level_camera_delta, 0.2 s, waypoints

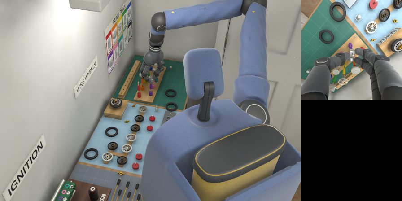R 11 1122 1463, -10 100 0, -88 -9 -48, 12, tips 0 -17 176, 15 18 177, -15 18 178. Base. Camera 1249, 1 66 75, 100 -1 0

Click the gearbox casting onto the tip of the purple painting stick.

R500501500500500500488t500502500i500498500m500498499
